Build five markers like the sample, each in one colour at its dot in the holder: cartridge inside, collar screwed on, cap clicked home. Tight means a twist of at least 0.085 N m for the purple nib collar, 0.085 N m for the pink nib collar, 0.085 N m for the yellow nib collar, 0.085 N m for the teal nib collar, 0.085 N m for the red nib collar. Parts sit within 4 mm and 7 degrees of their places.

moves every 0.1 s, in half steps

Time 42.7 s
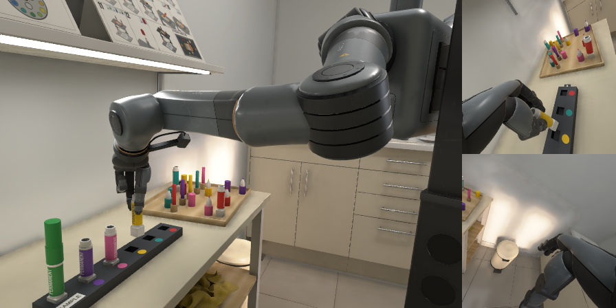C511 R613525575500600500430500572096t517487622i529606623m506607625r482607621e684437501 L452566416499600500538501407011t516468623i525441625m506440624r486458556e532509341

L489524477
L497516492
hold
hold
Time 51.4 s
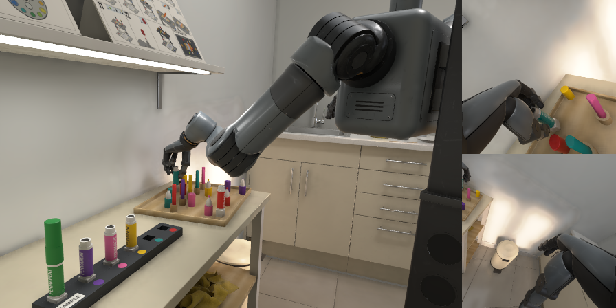C511 R613525575500600500430500572096t517487622i529606623m506607625r482607621e684437501 L456575530486599506573514433033t517478623i526429625m506429625r487460566e504536424

hold
L500500500t500498500i500503500m500503500
Lt500496500i499506500m500505500
Lm500505500
Lt500496501i499506500m500505500
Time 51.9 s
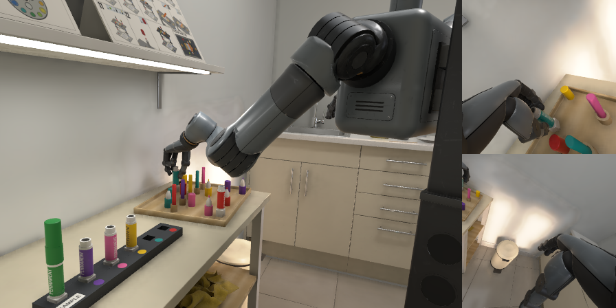C511 R613525575500600500430500572096t517487622i529606623m506607625r482607621e684437501 L456575530486599506573514433024t517475623i525434625m506434625r487460566e504536424

Li499506500m500505500
Lt500496500i499506500m500505500
Lt500494500i499506500m500505500
L500496500498500500500t500494500m500505500
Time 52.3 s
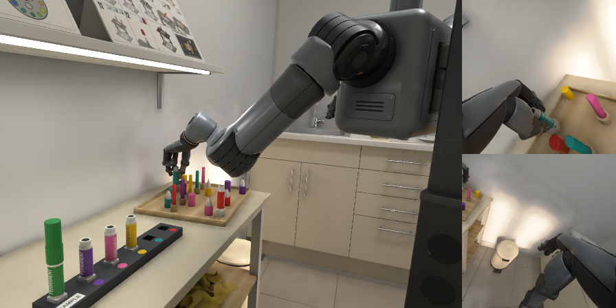C511 R613525575500600500430500572096t517487622i529606623m506607625r482607621e684437501 L456575530486599506573514433015t517471624i525440626m506439625r487460566e504536424

L500478500t500499499i500501499m500506499
L500460496t501488496i499508497m500505497r500500499
L495452480500498500500t502477492i499512495m500508495r500500497
L489454459500496498500t502476492i499512496e484492465
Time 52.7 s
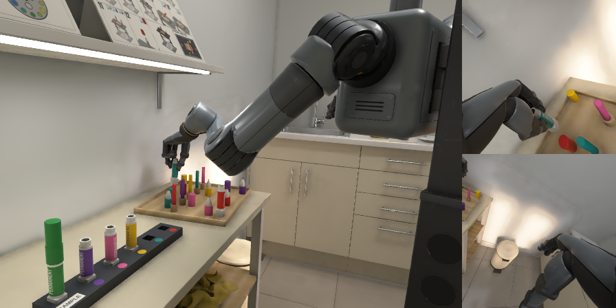C511 R613525575500600500430500572096t517487622i529606623m506607625r482607621e684437501 L456567527486599505574514434012t516470623i525441625m506441624r487460564e502535422

L482464433500492498500r500500497e486496443
L480478409500488500500t503477492i499513495m500509496r500500497
L481492397500484500500t504475491i499514495m500511496r500500497
L483500393500482500500t505472489i499516494m500512495r500500497
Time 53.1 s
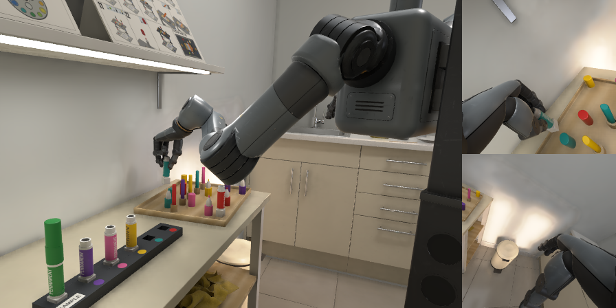C511 R613525575500600500430500572096t517487622i529606623m506607625r482607621e684437501 L451563508486599505580514442011t516469623i525441625m506441624r487460561e501536407

L485504391498480500500t505471488m500512494r500500497
L489506391498478500500i499516493
L493506389498478500500i499517493r500499498
L497506390500478500500e529496418
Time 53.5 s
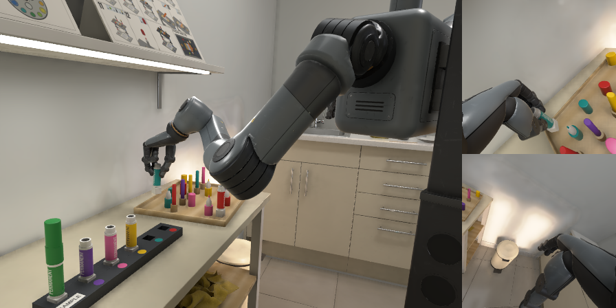C511 R613525575500600500430500572096t517487622i529606623m506607625r482607621e684437501 L449564484485599502588514455011t516469623i525441625m506441624r487459558e506537389

L499506388500476500500e535492420
L503506388498476500500m500512494r500499499e541492424
L509506390498478500500e547490427
L513508391498478500500e553486427
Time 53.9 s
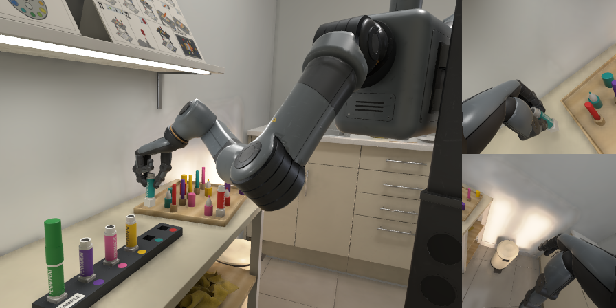C511 R613525575500600500430500572096t517487622i529606623m506607625r482607621e684437501 L450565459485599500594514470011t516469623i525441625m506441624r487458557e515535372

L515508391500478500500
L519508391500480500500
L521508397498484498500
L522510407498486498500
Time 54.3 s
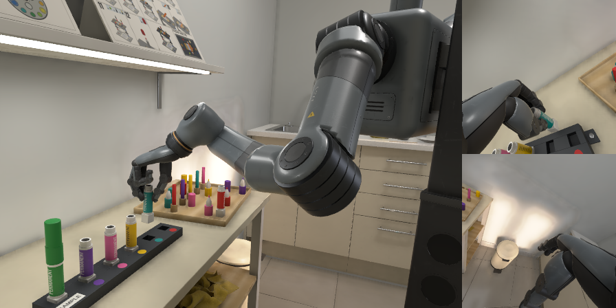C511 R613525575500600500430500572096t517487622i529606623m506607625r482607621e684437501 L455567437486599498598513483011t516469623i525441625m506441624r487458557e530531357

L519514429498490500500
L513516453t505474490i499515494m500511495r500499500e536482472
L505512478t505475491m500510495
L500504494t504479493i499512495m500508496
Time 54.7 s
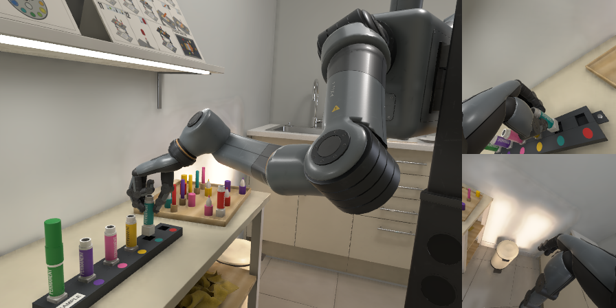C511 R613525575500600500430500572096t517487622i529606623m506607625r482607621e684437501 L457569428486599497598514486011t517469623i525441625m506442624r486457557e538527350

L500500500500498500500
hold
hold
L500502500500498498500
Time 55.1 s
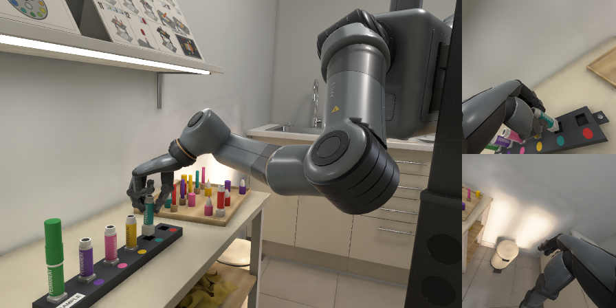C511 R613525575500600500430500572096t517487622i529606623m506607625r482607621e684437501 L457569428486599497598513487011t517469623i525441625m506441624r486457557e538527350

L498506500502496496500
L498508500504496494500
L498510500504496494500
L498510500
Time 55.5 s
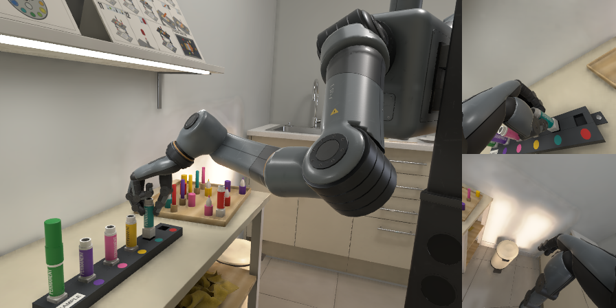C511 R613525575500600500430500572096t517487622i529606623m506607625r482607621e684437501 L457571428490599499599510490011t517469623i525441625m506441624r486457557e538528351

L500508500
L500508500
L500506500
L500504500
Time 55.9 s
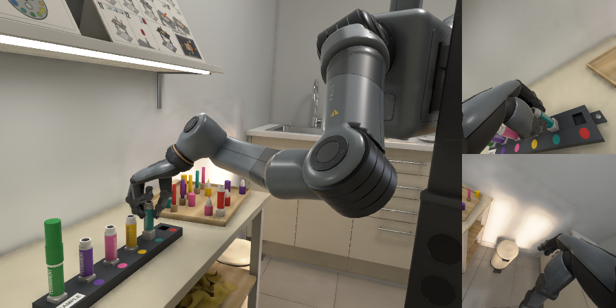C511 R613525575500600500430500572096t517487622i529606623m506607625r482607621e684437501 L457573428490599499599510490011t517469623i525441625m506441624r486457557e539529352

hold
L500500500
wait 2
L500502500502500498500
L498506500
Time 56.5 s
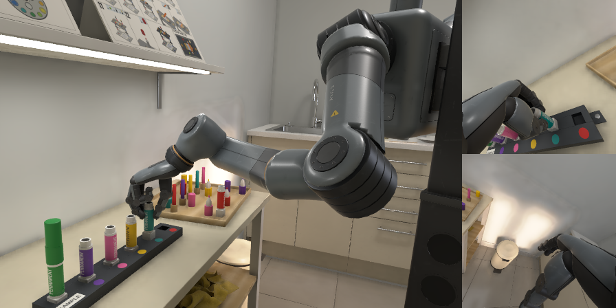C511 R613525575500600500430500572096t517487622i529606623m506607625r482607621e684437501 L457573428490600500599510490011t517469623i525441625m506442624r486457557e539529352

L498510498500500498500
L500512500500500498500
L500510500
L500506500
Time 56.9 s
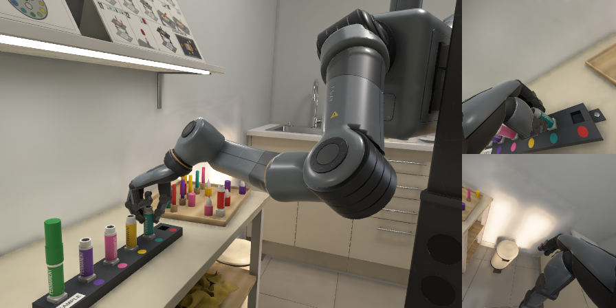C511 R613525575500600500430500572096t517487622i529606623m506607625r482607621e684437501 L456576428492600500599508490011t517469623i525441625m506442624r486457557e539530352

L500504500
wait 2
L500502500t501489497i499506498m500504498
Lt500499500i500501500m500501500
Lt500501500i500499500m500499500
Lt500501500i500498500m500498500
L500500500t500501500i500498500m500498500
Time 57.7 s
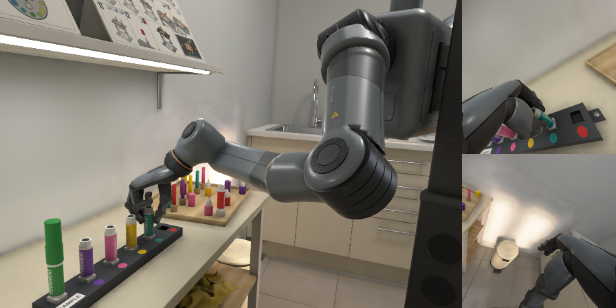C511 R613525575500600500430500572096t517487622i529606623m506607625r482607621e684437501 L456576428492600500599508491016t517472624i525439625m506440624r486457557e539530352

L500496500t500502500i500497500m500497500
L500482500t500508499i501490499m500490500r500501504
L500466500m500490500r500501505
L500448502t500504500i501493500r500501505e484486493
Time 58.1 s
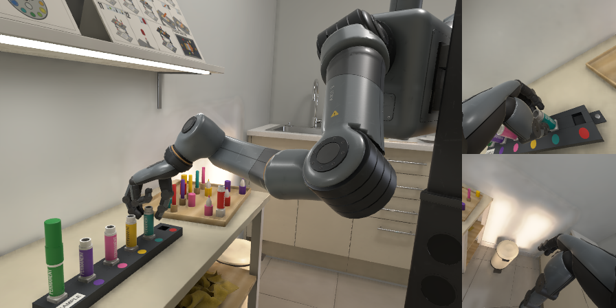C511 R613525575500600500430500572096t517487622i529606623m506607625r482607621e684437501 L456572428491600500599508491030t517478623i526431624m506431624r487458560e538529352

L501440508r500501505e478486495
L506444524r500501504
L513456541t500499500r500501504
L524472564500502500500i500501500
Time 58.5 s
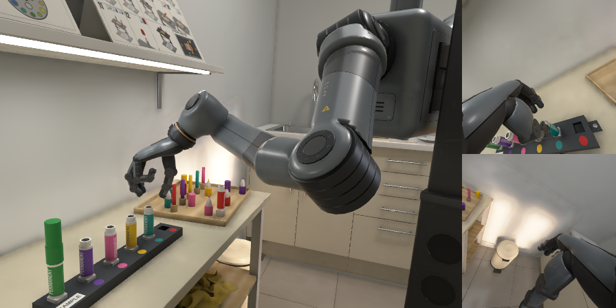C511 R613525575500600500430500572096t517487622i529606623m506607625r482607621e684437501 L458560433491600500599509491033t517478623i526428625m506428624r487459565e533528353

L535484580502506502500
L543494587502506502500
L551502587502506502500e465524548
L559506582502508502500e471524546
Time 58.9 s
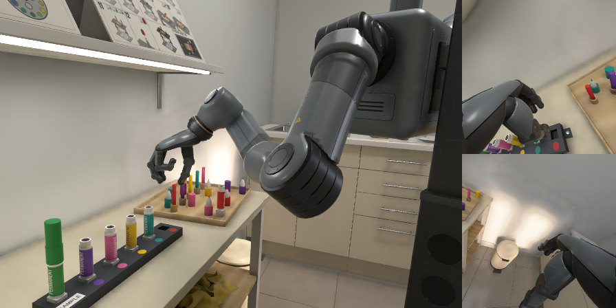C511 R613525575500600500430500572096t517487622i529606623m506607625r482607621e684436501 L467559451490599502599511487033t517478623i526429625m506428624r487460567e525534363

L565506576502508502500e483528547
L572506571504506502500e491530548
L576508565504506502500e497528546
L577508555502506502500e503526544
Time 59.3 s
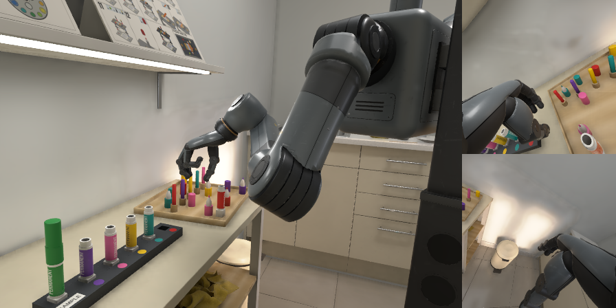C511 R613525575500600500430500572096t517487622i529606623m506607625r482607621e684437501 L481560465487599504598513483033t517478623i526429625m506428624r487460567e522540373

L575506547502506500500e505524542
L562506534
L545504523500502500500
L523502512
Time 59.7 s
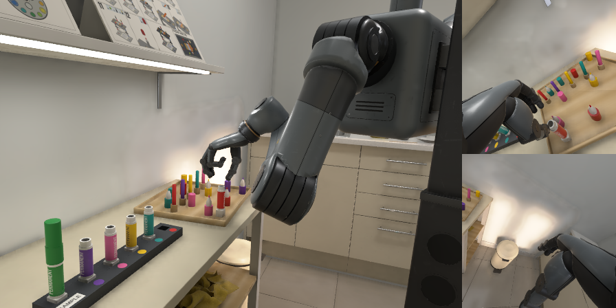C511 R613525575500600500430500572096t517487622i529606623m506607625r482607621e684437501 L496561475486599505597514480033t517478623i526429625m506428624r487460567e524545381

hold
hold
hold
L498514500
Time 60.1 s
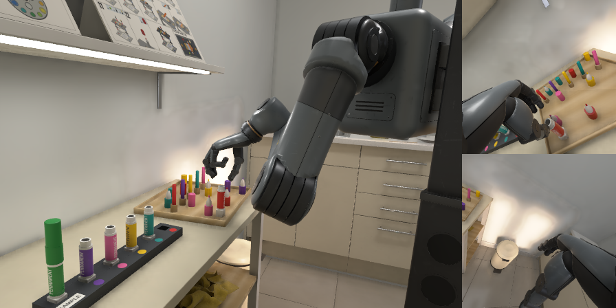C511 R613525575500600500430500572096t517487622i529606623m506607625r482607621e684437501 L497561475486599505597514479033t517478623i526429625m506428624r487460567e524545382

L498532500
L500548498502500500500
L500554498
L500546498
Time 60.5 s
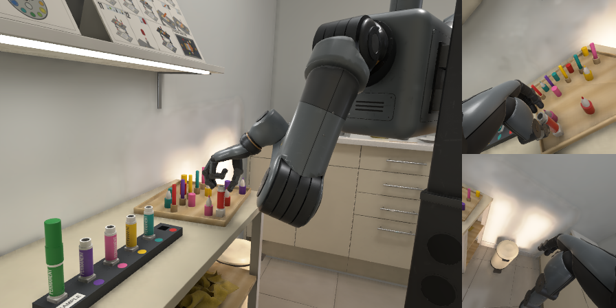C511 R613525575500600500430500572096t517487622i529606623m506607625r482607621e684437501 L497569475486599505597514479033t517478623i526429625m506428624r487460567e526545379

L500534500e499496492
L500518500
hold
hold
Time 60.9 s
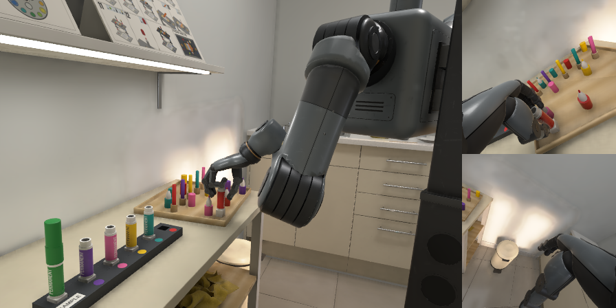C511 R613525575500600500430500572096t517487622i529606623m506607625r482607621e684437501 L497575475486599506597514479033t517478623i526429625m506428624r487460567e526544377

hold
L502500502t500496500i500505500m500504500
hold
Lt500496500i500505500m500504500
Lt500496500i500505500m500504500
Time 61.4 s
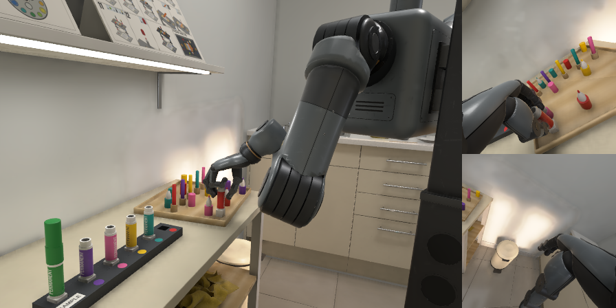C511 R613525575500600500430500572096t517487622i529606623m506607625r482607621e684437501 L497575475486599506597514479025t517475623i525433625m506432624r487460567e526544378

Lt500496500i500505500m500504500
Li500505500m500504500
Lt500496500i500505500m500504500
L500498502t500499500i500501500m500504500
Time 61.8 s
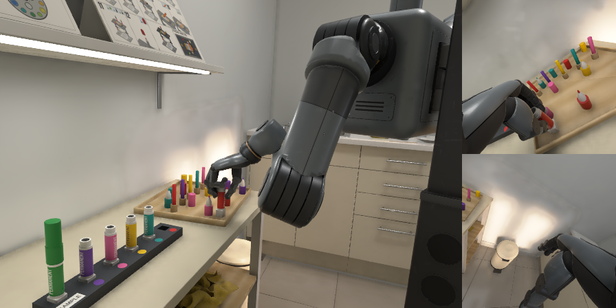C511 R613525575500600500430500572096t517487622i529606623m506607625r482607621e684437501 L497575475486599506597514479016t517471624i525439625m506437624r487460567e526544378

L500484500t500501500m500504500
L500466500t501495499i500504499m500501500
L500444500498502498500t502483495i499510497m500505497r500500498
L498430500t502476492i499512496m500508496r500500497
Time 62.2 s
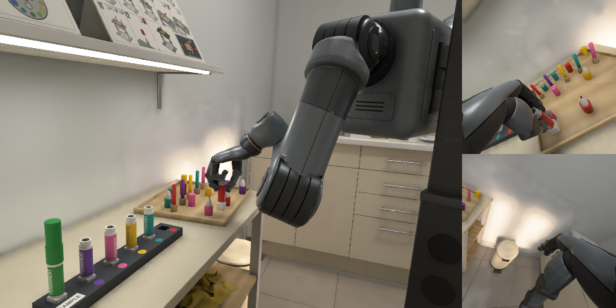C511 R613525575500600500430500572096t517487622i529606623m506607625r482607621e684437501 L497568476487599506597514479014t517470623i525441625m506439624r487460566e525545379

L486438495500500500500t502479493
L468452492r500500497e480492505
L447474483r500500497e479484487
L428492469r500500497e486478469
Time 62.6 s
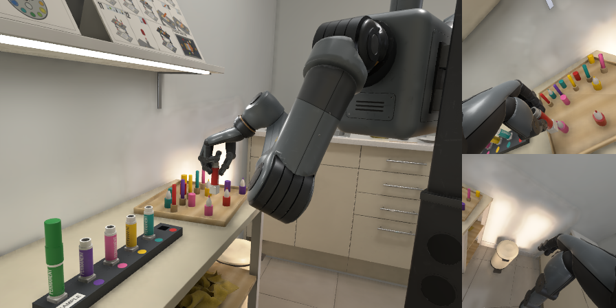C511 R613525575500600500430500572096t517487622i529606623m506607625r482607621e684437501 L491558474487599506597514479012t516469623i525441625m506439624r487460562e522543380

L417510455500498500500r500500497e497472450
L416520442t503477492i499513495m500510496e506466438
L424528431500498502500t504475491i499514495m500511495r500499497e516462431
L435530422t504472489i499516494m500512494e525460429
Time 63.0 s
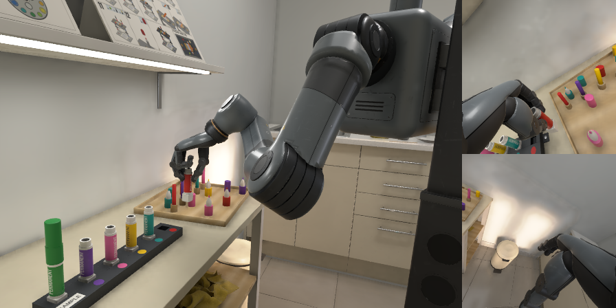C511 R613525575500600500430500572096t517487622i529606623m506607625r482607621e684437501 L473561462487599505597513480012t516468623i525441625m506439624r487459559e523536367

L445530416t505472489r500499498e535460430
L457530417r500499499e538462438
L474526432r500499499e535470452
L487520455e526480470
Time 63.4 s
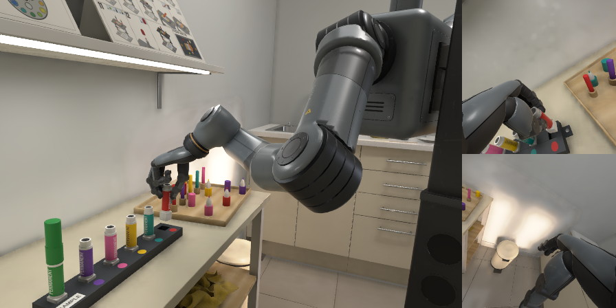C511 R613525574500600500430500572096t517487622i529606623m506607625r482607621e684437501 L464568445487599505597514480011t516468623i525441625m506440624r487458557e530528354

L494512476e515490485
Lt504479492i499512495m500509496e504496496
L498500500500498500500t504481494i499511496m500508497
hold
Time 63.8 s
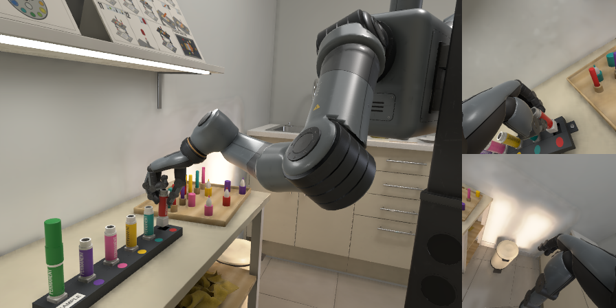C511 R613525575500600500430500572096t517487622i529606623m506607625r482607621e684437501 L463569442487599505597514480012t516468623i525441625m506440624r486458557e532527352

Lt504480493
L500502500500494500500
L500504502502490498500
L500506504504486494500
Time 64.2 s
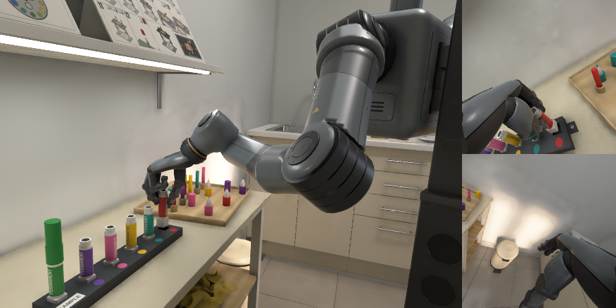C511 R613525575500600500430500572096t517487622i529606623m506607625r482607621e684437501 L462570442487599505598514484012t516468623i525441625m506439624r486458557e532528353

L502508502502486494500
L502504502502490496500
hold
L500502500
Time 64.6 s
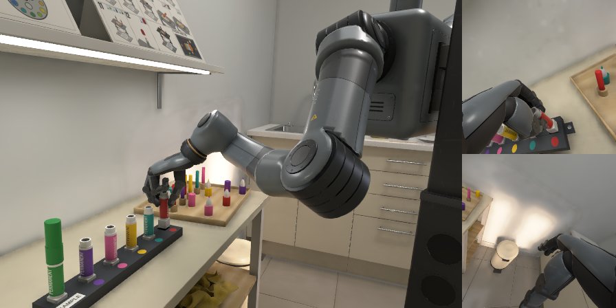C511 R613525575500600500430500572096t517487622i529606623m506607625r482607621e684437501 L463571443490599507599511492012t516468623i525441625m506439624r486458557e532531356

L498508498
L498508498
L500508500
Lt504478492i499513495m500509496
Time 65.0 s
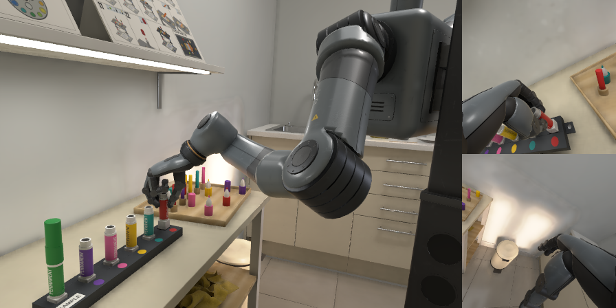C511 R613525575500600500430500572096t517487622i529606623m506607625r482607621e684437501 L462571443489599507599511492012t516468623i525441625m506439624r486458557e532531356

L500508500t504475490i499515494m500511495
Lt505472489i499516494m500512495
hold
hold
L500504500
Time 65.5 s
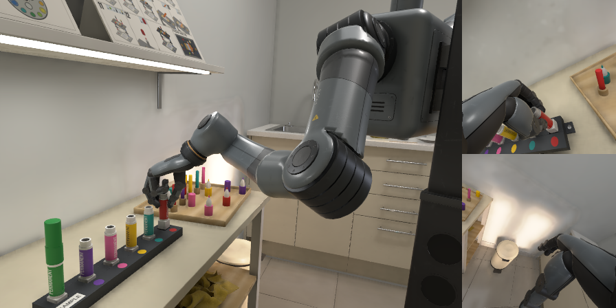C511 R613525575500600500430500572096t517487622i529606623m506607625r482607621e684437501 L463571443489599507599511492011t516468623i525441625m506440624r486458557e532531356

L500498500
L500494500
L500492500t504476491i499515494m500510495
Lt504481493i499512495m500508496
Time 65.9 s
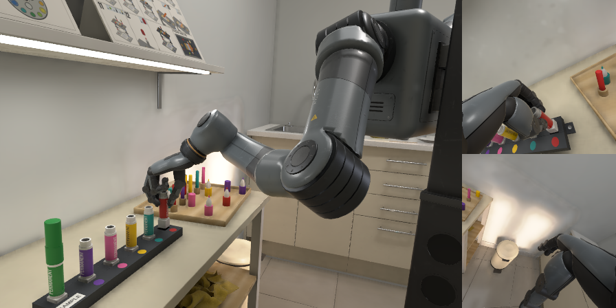C511 R613525575500600500430500572096t517487622i529606623m506607625r482607621e684437501 L463571443490599507599511492011t516468623i525441625m506440624r486458557e532531356

hold
hold
Li499512496m500507497
hold
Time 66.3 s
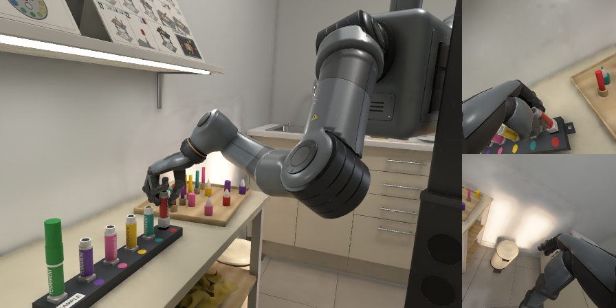C511 R613525575500600500430500572096t517487622i529606623m506607625r482607621e684437501 L463570443490599507599511492012t517469623i525441625m506440624r486458557e532531356

L498500498496506500500
L498502498496510500500
L500504498498508500500
L500506500
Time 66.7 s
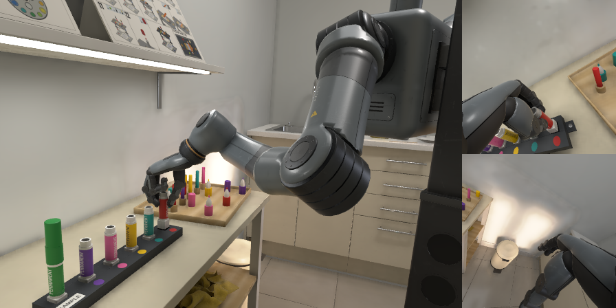C511 R613525575500600500430500572096t517487622i529606623m506607625r482607621e684437501 L462571442490599505598510486012t517469623i525441625m506440624r486458557e532530355

L500508500
L500508500
hold
hold
hold
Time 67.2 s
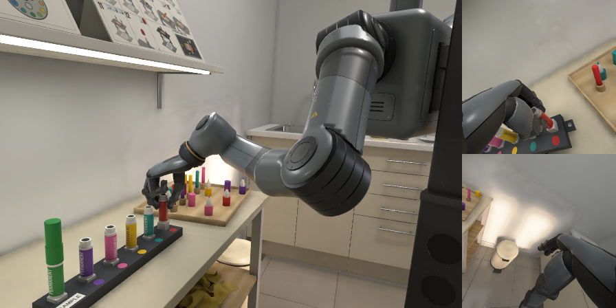C511 R613525575500600500430500572096t517487622i529606623m506607625r482607621e684437501 L462572442490599505598510486012t517469623i525441625m506440624r486458557e532530355

L500504500500498500500
L502506500
L500508500
L500510500e498498500
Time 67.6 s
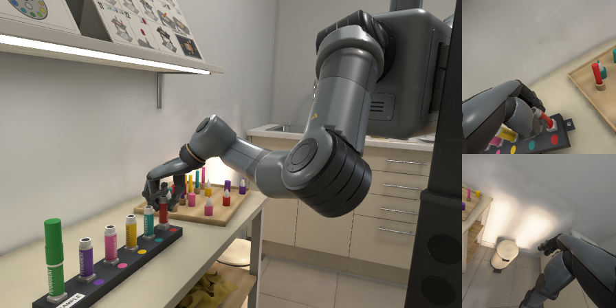C511 R613525575500600500430500572096t517487622i529606623m506607625r482607621e684437501 L462574442490599505599510487012t517469623i525441625m506440624r486458557e532530355

L500510500t502481493e498498500
L500508500
hold
hold
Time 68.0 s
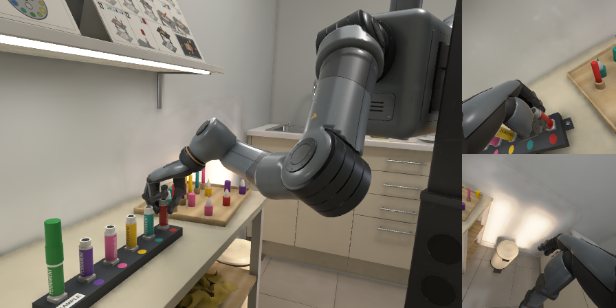C511 R613525575500600500430500572096t517487622i529606623m506607625r482607621e684437501 L462575442490599505599510487012t516469623i525441625m506440624r486458557e532530355

hold
Lt502490498i500506498m500504499
L500502500t501500500i500501500m500501500
L500500500t500501500i500499500m500499500
Lt500501500i500498500m500498500
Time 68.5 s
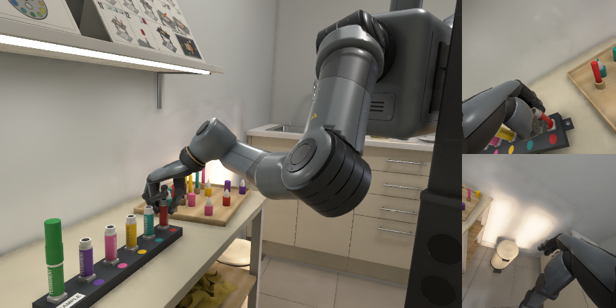C511 R613525575500600500430500572096t517487622i529606623m506607625r482607621e684437501 L462575442490599505599510487015t516471624i525440625m506439624r486458557e532530355

Lt500501500i500498500m500497500
L500496500t500502500i500497500m500497500
L500480500t500505500i501492500m500494500r500501504
L500464500t500504500r500502506
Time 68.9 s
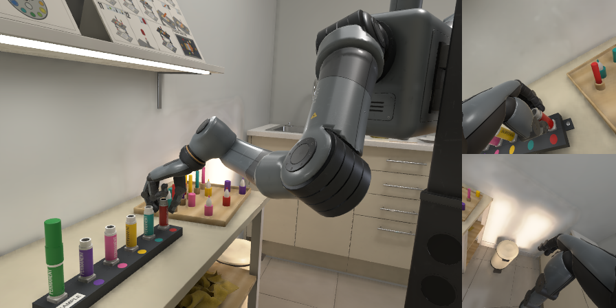C511 R613525575500600500430500572096t517487622i529606623m506607625r482607621e684437501 L462573442490599505599510487022t516473624i525436625m506435624r487458557e532530355

L500446500t500502500i500496500m500497500r500502507
L500436506r500501505e480488499
L501442522500502502500r500500504e467494510
L503458540498506502500
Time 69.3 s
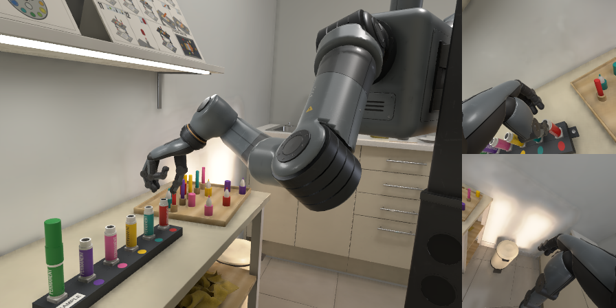C511 R613525575500600500430500572096t517487622i529606623m506607625r482607621e684437501 L463561445489599505598511487027t516476624i525432625m506432624r487460565e528528356

L506476567498514500500
L506488589498520502500r500500501
L506502599496524502500
L507510603496526502500
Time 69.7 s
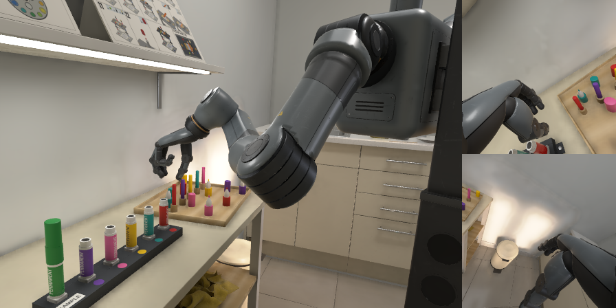C511 R613525575500600500430500572096t517487622i529606623m506607625r482607621e684437501 L464558462489599504596512473027t516475624i525432625m506432624r487460567e516532367

L509514603498528504500
L509516603500528504500
L510516599500526502500
L508514593500522502500e472506564
